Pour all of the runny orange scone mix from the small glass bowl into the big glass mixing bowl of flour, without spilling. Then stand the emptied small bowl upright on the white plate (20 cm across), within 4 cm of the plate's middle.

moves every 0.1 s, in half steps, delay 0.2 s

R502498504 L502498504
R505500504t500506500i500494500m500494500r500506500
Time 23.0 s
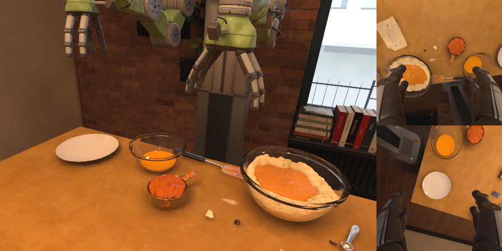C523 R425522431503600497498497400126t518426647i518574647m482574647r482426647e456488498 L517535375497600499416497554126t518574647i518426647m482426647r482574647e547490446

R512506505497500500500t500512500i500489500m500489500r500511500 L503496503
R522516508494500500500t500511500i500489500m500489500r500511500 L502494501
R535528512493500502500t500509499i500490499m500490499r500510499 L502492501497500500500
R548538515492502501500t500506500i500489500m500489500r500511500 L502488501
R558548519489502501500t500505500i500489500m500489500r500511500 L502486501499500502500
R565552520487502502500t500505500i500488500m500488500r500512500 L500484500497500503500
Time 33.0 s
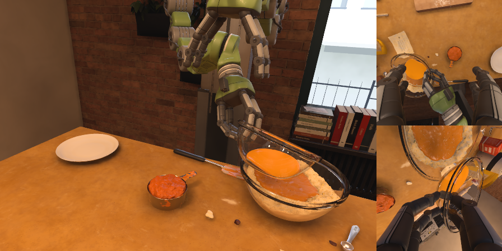C523 R531559376513568428574445461000t519496645i518509647m482509647r482495645e501532495 L516519371493599490416499554126t518574647i518426647m482426647r482574647e547483446

R512490513478500526500
R512492513479500524500
R511490512480500523500
R511490512481500518500t500526483i500452457m500452457r500540468
R509490514483500517500
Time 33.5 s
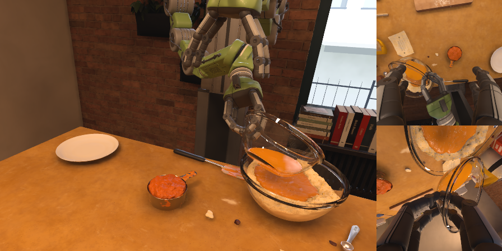C523 R534557378497554416587460470000t519496645i518509647m482510647r482496645e506537502 L516519371493599490416499554126t518574647i518426647m482426647r482574647e547483446

R509490514484500518500
R511488512486500517500
R511488512484500515500
R509488514484500515500
R509490514484500515500
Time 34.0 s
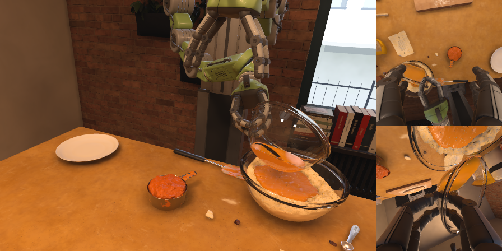C523 R536554380488542410593472475000t519495645i518508646m482509647r482496645e509540505 L516519371493599490416499554126t518574647i518426647m482426647r482574647e547483446

R512486513483502517500t499528482i500454459r500539469
R512488513484502518500
R512488513486500517500
R514488515484500515500
R512488516484500515500
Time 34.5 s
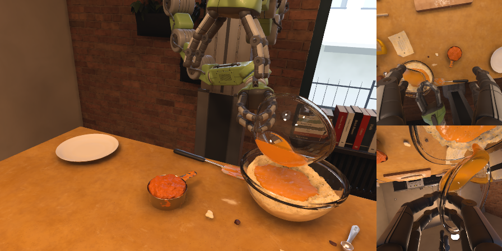C523 R539552382482528406596485477000t519495645i518507646m482509647r482496645e511542508 L516519371493599490416499554126t518574647i518426647m482426647r482574647e547483446

R514488515484500518500
R514488515483500520500
R517488517482500521500
R520488520479502524500
R520486520478502526500
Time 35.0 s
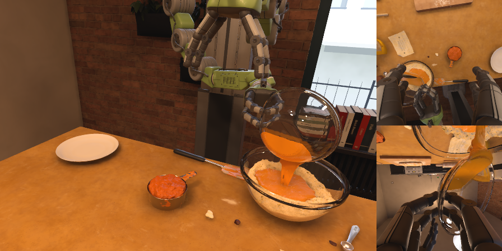C523 R543550385478512403598499478000t518494645i518507646m482509647r482496645e513544510 L516519371493599490416499554126t518574647i518426647m482426647r482574647e547483446

R523488520476500527500
R521488521478500528500
R521490521479500527500i501456461r501539470
R521490521478500526500
R518494519480500523500
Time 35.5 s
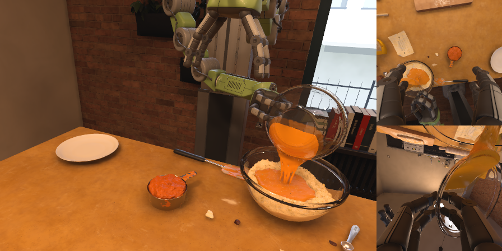C523 R550547390478486403594523475000t518493646i518506645m482508646r482496645e517545511 L516519371493599490416499554126t518574647i518426647m482426647r482574647e547483446

R514494515484500518500t500531480i501457463m500454460r501540469
R508494509488500511500
R503494508493500505500
R500496506496500502500
Rr501540468
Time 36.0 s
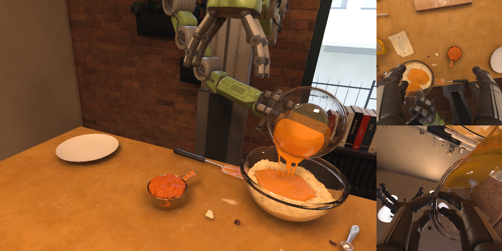C523 R555546393482470406589536472000t519493646i518505645m482508646r482495646e519543510 L516519371493599490416499554126t518574647i518426647m482426647r482574647e547483446

hold
hold
hold
hold
R495494506t499531479i501458464
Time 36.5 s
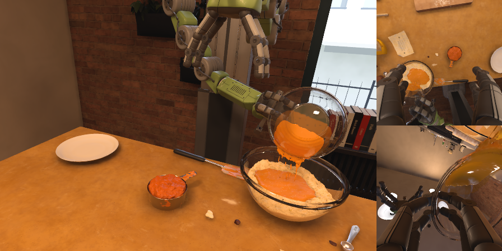C523 R555546393482469406589536471000t519493646i518505645m482508646r482495646e519543510 L516519371493599490416499554126t518574647i518426647m482426647r482574647e547483446

R495492506
hold
hold
hold
hold
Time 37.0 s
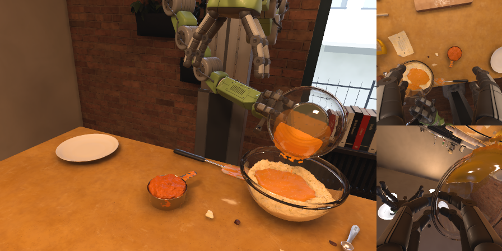C523 R554546393482469406589536471000t518493646i518505645m482508646r482495646e518544510 L516519371493599490416499554126t518574647i518426647m482426647r482574647e547483446

hold
hold
hold
Ri501458465m501455460r501541467
hold
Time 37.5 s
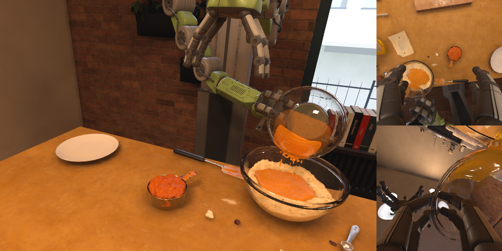C523 R554546393482469406589536471000t518493646i518505645m482508646r482495646e518544510 L516519371493599490416499554126t518574647i518426647m482426647r482574647e547483446

hold
hold
hold
hold
hold
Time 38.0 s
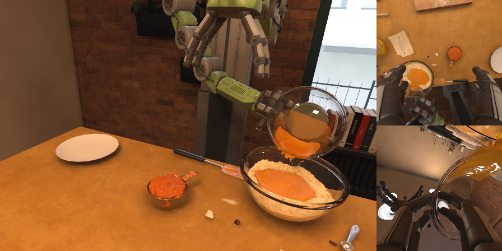C523 R554546393482469406589536471000t518493646i518505645m482508646r482495646e518544510 L516519371493599490416499554126t518574647i518426647m482426647r482574647e547483446

hold
hold
Rt499532478i501458466m501455461r501541467
hold
hold
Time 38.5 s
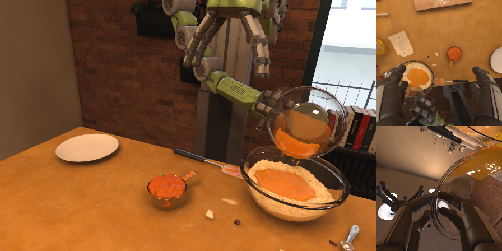C523 R554546393482469406589536471000t518493646i518505645m482508646r482495646e518544510 L516519371493599490416499554126t518574647i518426647m482426647r482574647e547483446

hold
hold
hold
hold
hold
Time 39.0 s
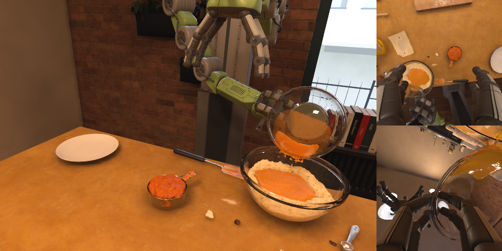C523 R554546393482469406589536471000t518493646i518505645m482508646r482495646e518544510 L516519371493599490416499554126t518574647i518426647m482426647r482574647e547483446

hold
Ri501459467r501541466
hold
hold
hold
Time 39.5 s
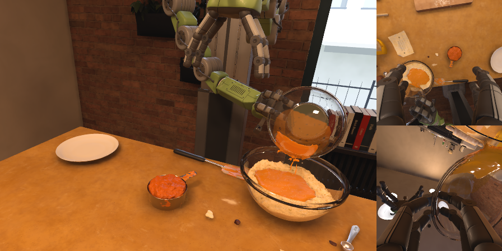C523 R554546393482469406589536471000t518493646i518505645m482508646r482495646e518544510 L516519371493599490416499554126t518574647i518426647m482426647r482574647e547483446

hold
hold
hold
hold
hold
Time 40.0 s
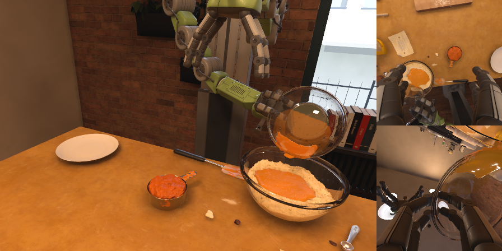C523 R554546393482469406589536471000t518493646i518505645m482508646r482495646e518544510 L516519371493599490416499554126t518574647i518426647m482426647r482574647e547483446

hold
hold
hold
Rt500533477i501459468
hold
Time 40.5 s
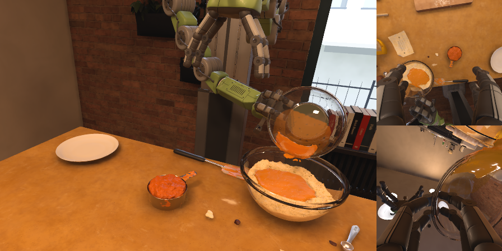C523 R554546393482469406589536471000t518493646i518505645m482508646r482495646e518544510 L516519371493599490416499554126t518574647i518426647m482426647r482574647e547483446

hold
hold
hold
hold
hold
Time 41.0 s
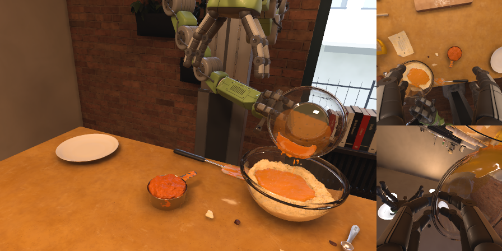C523 R554546393482469406589536471000t519493646i518505645m482508646r482495646e518544510 L516519371493599490416499554126t518574647i518426647m482426647r482574647e547483446

hold
hold
hold
hold
hold
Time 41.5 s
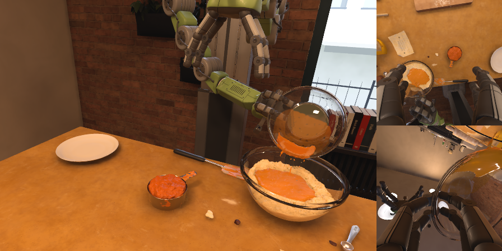C523 R554546393482469406589536471000t519493646i518505645m482508646r482495646e518544510 L516519371493599490416499554126t518574647i518426647m482426647r482574647e547483446

hold
hold
Ri501459469m501455462
hold
hold
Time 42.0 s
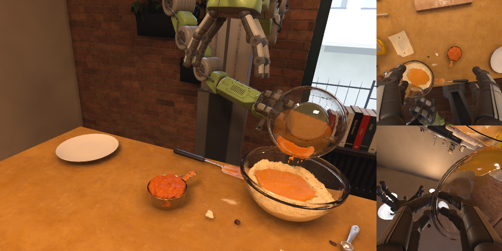C523 R554546393482469406589536471000t519493646i518505645m482508646r482495646e518544510 L516519371493599490416499554126t518574647i518426647m482426647r482574647e547483446

hold
Rt499533476i501459469m501455462r501541465
hold
hold
hold
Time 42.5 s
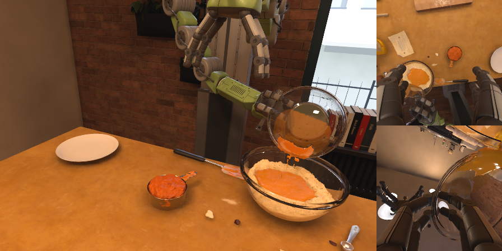C523 R554546393482469406589536471000t518493646i518506645m482508646r482495646e518544510 L516519371493599490416499554126t518574647i518426647m482426647r482574647e547483446

hold
hold
hold
hold
hold
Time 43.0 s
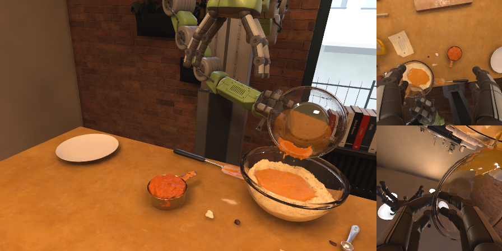C523 R554546393482469406589536471000t518493646i518506645m482508646r482495646e518544510 L516519371493599490416499554126t518574647i518426647m482426647r482574647e547483446

hold
hold
hold
hold
hold
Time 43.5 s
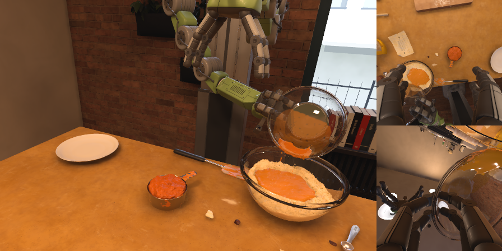C523 R554546393482469406589536471000t518493646i518506645m482508646r482495646e518544510 L516519371493599490416499554126t518574647i518426647m482426647r482574647e547483446

hold
Ri501460470m501455462r501541465
hold
hold
hold
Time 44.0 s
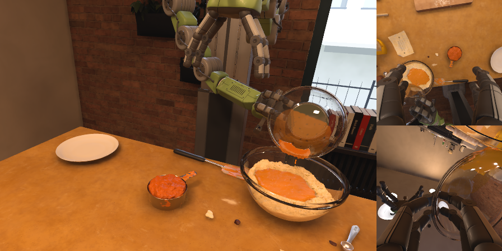C523 R554546393482469406589536471000t518493646i518506645m482508646r482495646e518544510 L516519371493599490416499554126t518574647i518426647m482426647r482574647e547483446

hold
hold
hold
hold
hold
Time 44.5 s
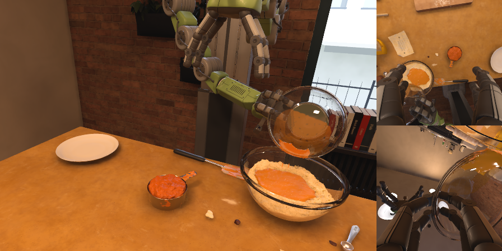C523 R554546393482469406589536471000t518493646i518506645m482508646r482495646e518544510 L516519371493599490416499554126t518574647i518426647m482426647r482574647e547483446

hold
hold
hold
hold
hold
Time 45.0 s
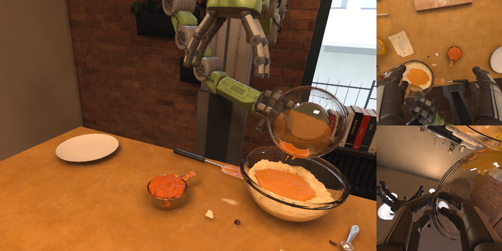C523 R554546393482469406589536471000t518493646i518506645m482508646r482495646e518544510 L516519371493599490416499554126t518574647i518426647m482426647r482574647e547483446

hold
hold
Rt500534475i501460471r501541465
hold
hold
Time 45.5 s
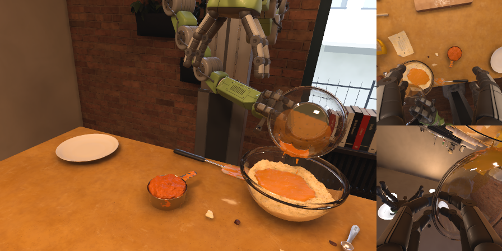C523 R554546393482469406589536471000t518493646i518506645m482508646r482495646e518544510 L516519371493599490416499554126t518574647i518426647m482426647r482574647e547483446

hold
hold
hold
hold
hold
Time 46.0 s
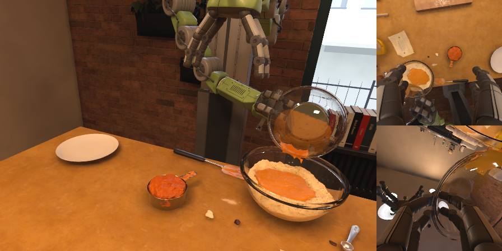C523 R554546393482469406589536471000t519494646i518506645m482508646r482495646e518544510 L516519371493599490416499554126t518574647i518426647m482426647r482574647e547483446

hold
hold
hold
hold
hold
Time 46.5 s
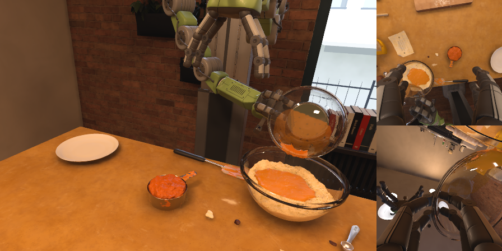C523 R554546393482469406589536471000t519494646i518506645m482508646r482495646e518544510 L516519371493599490416499554126t518574647i518426647m482426647r482574647e547483446

hold
hold
hold
Rt499534475i501460471m501455463r501542464
hold
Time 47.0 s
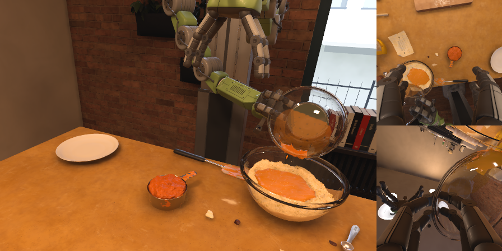C523 R554546393482469406589536471000t519494646i518506645m482508646r482495646e518544510 L516519371493599490416499554126t518574647i518426647m482426647r482574647e547483446

hold
hold
hold
hold
hold
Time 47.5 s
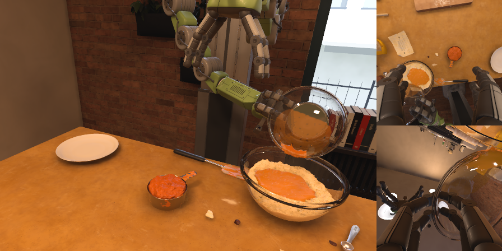C523 R554546393482469406589536471000t518494646i518506645m482508646r482495646e518544510 L516519371493599490416499554126t518574647i518426647m482426647r482574647e547483446

hold
hold
hold
hold
hold
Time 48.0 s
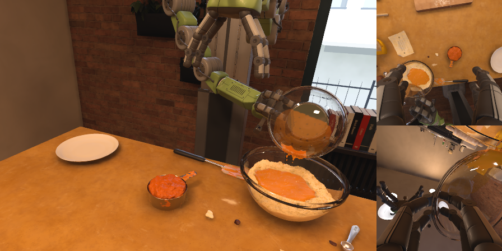C523 R554546393482469406589536471000t518494646i518506645m482508646r482495646e518544510 L516519371493599490416499554126t518574647i518426647m482426647r482574647e547483446

hold
R495496503501500496500
R492496501505500491500t499534474i501460472m501455463r501542464
R485496495509500484500
R478498492515502476500
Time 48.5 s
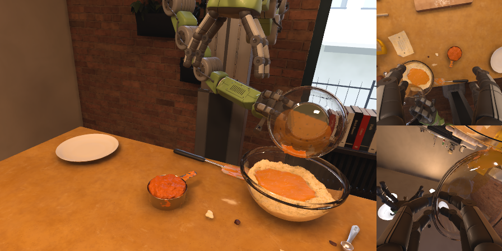C523 R554546393482470406589536472000t518494646i518506645m482508646r482495646e518544510 L516519371493599490416499554126t518574647i518426647m482426647r482574647e547483446

R474498488519502469500
R469502484524500463500
R466504481527498460500
R466506481527500460500
R468508482527500457500
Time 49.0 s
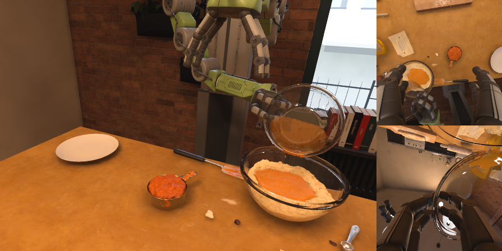C523 R547548388477495403596516476000t518494646i518506646m482508646r482495646e515545511 L516519371493599490416499554126t518574647i518426647m482426647r482574647e547483446

R469510484527500457500
R466510484528500458500i501459471m501455463r501541465
R466512487528502458500i501459469m501455462r501541465
R460512497525504459500
R452510509525508459500t500532476i501457468m501454461r501540466
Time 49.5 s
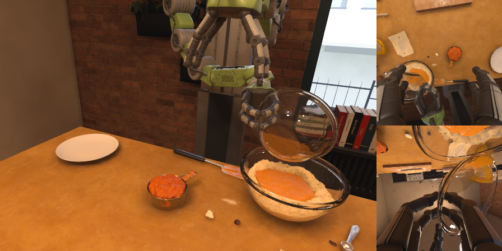C523 R539552383481529406596485476000t518495645i518507647m482509646r482496645e510542507 L516519371493599490416499554126t518574647i518426647m482426647r482574647e547483446

R441506528523514459500
R429504545521520460500
R422504557520524462500
R419502560517526462500
R419504562516526461500
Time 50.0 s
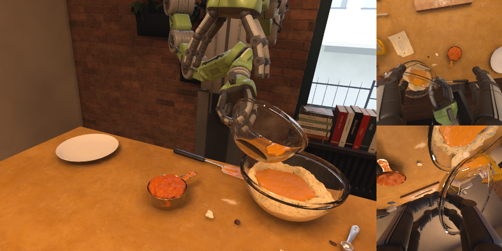C523 R524556389487556418581459458000t519495645i518507647m482509646r482496645e502543510 L516519371493599490416499554126t518574647i518426647m482426647r482574647e547483446

R418504561514526459500
R419506560511528460500
R420508558511528460500
R420510558510528458500t499531477i501457467m501453460r501540466
R418514558507528458500
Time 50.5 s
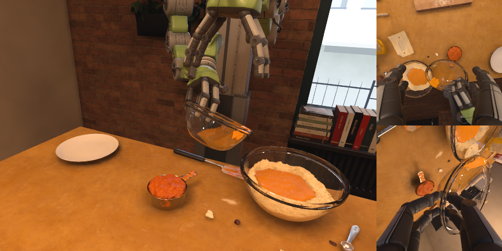C523 R503559405493571430550442435000t519495644i518508647m482509647r482496645e491548518 L516519371493599490416499554126t518574647i518426647m482426647r482574647e547483446

R411518563504530461500
R403522566503532466500i501456466r501540466e471516554
R397522567500534476500e476514558
R394522567499536486500e483516557
R395522565499536492500e489514552
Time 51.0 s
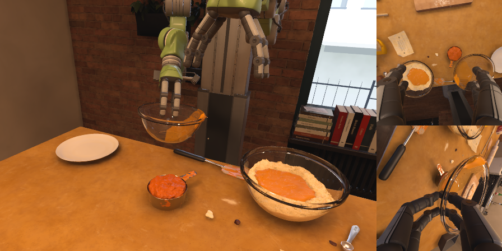C523 R479564421501576436508436424000t518496644i518508647m482509647r482495645e482552532 L515519371493599490416499554126t518574647i518426647m482426647r482574647e547482446

R394524564500536497500e495510546
R392524563502534501500e497510540
R392526560500534503500e500510534
R398530557500534503500e502506528
R407536552500532503500
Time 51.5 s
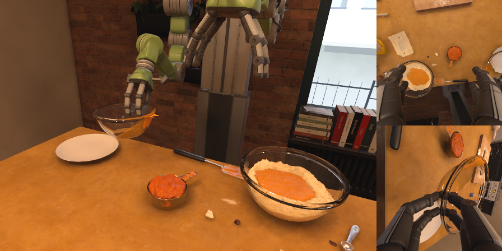C523 R453570436488577438483437425000t518496644i518508647m482509647r482495645e481555542 L515519371493599490416499554126t518574647i518426647m482426647r482574647e547483446

R421538542499526502500t499530478i501456465m501453459r501540467
R434540536499522502500
R449536528500516503500
R463528521500512503500
R477518514499508502500
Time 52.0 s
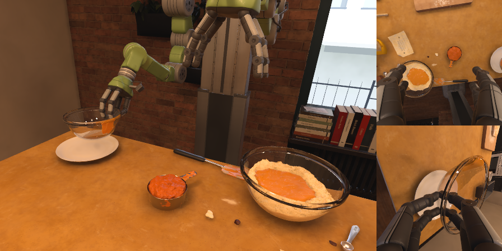C523 R428581449472578444463437431000t518495644i518508647m482509647r482495645e482557549 L515519371493599490416499554126t518574647i518426647m482426647r482574647e547483446

R488510511499506502500
hold
hold
R502494501497500503500
hold
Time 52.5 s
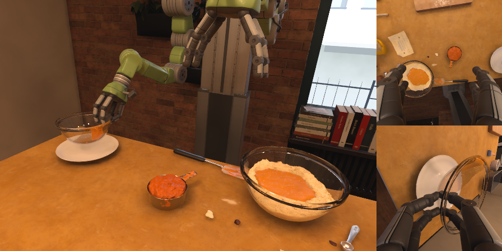C523 R423585452469578446459438433000t518495644i518508647m482509647r482495645e482557549 L515519371493599490416499554126t518574647i518426647m482426647r482574647e547483446

hold
Rt500530479i501455464r501540467
hold
R503496503
R504498501
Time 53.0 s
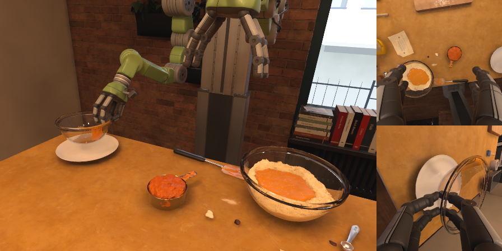C523 R423585451468578446460437433000t518495644i518508647m482509647r482495645e482557549 L515519371493599490416499554126t518574647i518426647m482426647r482574647e547483446

hold
hold
R502494501497500503500
hold
R503496503499500502500
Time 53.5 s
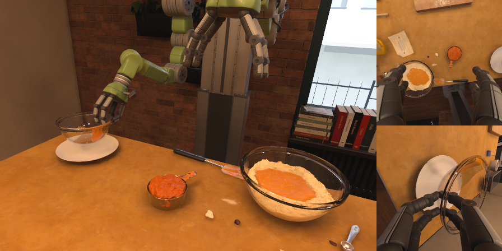C523 R424585451468578446460437433000t519495644i518508647m482509647r482495645e482558549 L515519371493599490416499554126t518574647i518426647m482426647r482574647e547483446

Rt499529480i501455463m501453458r501540468
hold
hold
R500498503
R502504501
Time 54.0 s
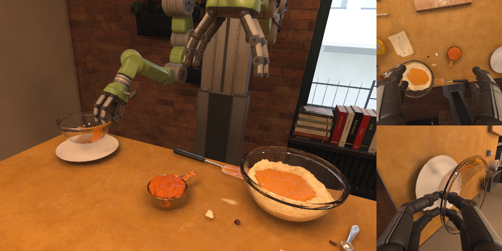C523 R424585451468578446460437433000t518495644i518508647m482509647r482495645e482557549 L515519371493599490416499554126t518574647i518426647m482426647r482574647e547483446

R500512500
R501518498
R500522500
R502522501
R502516501
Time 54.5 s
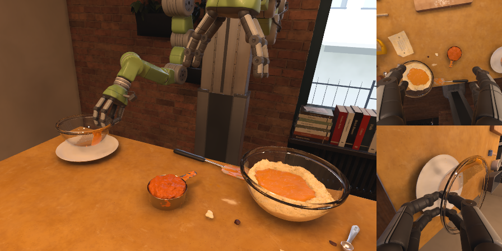C523 R424589451468578446460437433000t518495644i518508647m482509647r482495645e482558550 L515519371493599490416499554126t518574647i518426647m482426647r482574647e547483446

R503512503497498503500
R503506503
R502504504
hold
hold
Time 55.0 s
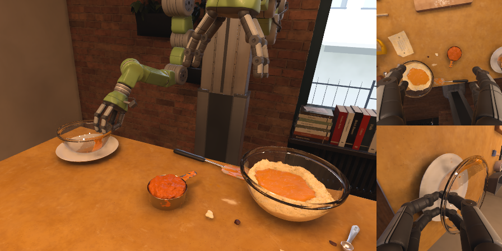C523 R423593450468578446461437433000t518495644i518508647m482509647r482495645e482559550 L515519371493599490416499554126t518574647i518426647m482426647r482574647e547483446

Rt499529481i501455462m501453457r501540469
R502498501500500500500t500525484i501459469m501457465r501535474
Rt500511495i500480490m500479489r500516492
Rt500500499i500500501m500500501r500500501
Rt500499500i500501500m500501500r500499500
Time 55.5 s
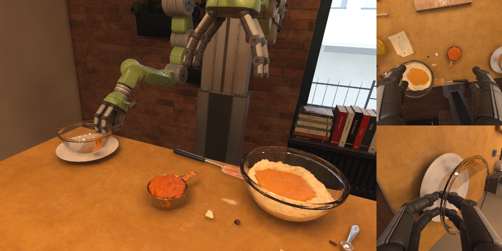C523 R423594450468578446461437432000t519495645i518508647m482509647r482495645e482559550 L515519371493599490416499554126t518574647i518426647m482426647r482574647e547483446

Rt500499499i500501499m500501499r500498499
Rt500498500i500501499m500501499r500498500
Rt500496500i500503499m500503499r500495500
Rt500492501i500507499m500505499r500492501
Rm500505499r500492501
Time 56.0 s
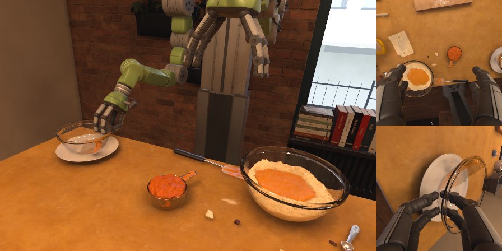C523 R423594450468578446461437433003t519492645i518511647m482513647r482493645e482559550 L515519371493599490416499554126t518574647i518426647m482426647r482574647e547483446

Rt500495501i500504500m500503500
Rt500497501r500496501
R500496503t500496501i500502500m500502500r500496500
R502492504r500497500
R503482508t500495500i500504500m500505500r500495500
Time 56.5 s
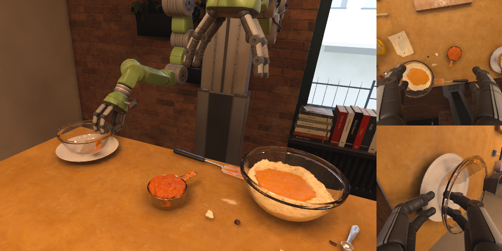C523 R424594450468578446461437433018t519484646i518517647m482517647r482484646e482559550 L515519372493599490416499554126t518574647i518426647m482426647r482574647e547483446

R508474512t500498500i500502500m500502500r500498500
R508464515t500495500i500506500m500506500r500494500
R511456518501500498500t500498500i500502500m500502500r500498500
R510446519508500494500t500494500i500506500m500506500r500493500
R511440518515502489500t500498500i500502500m500502500r500498500
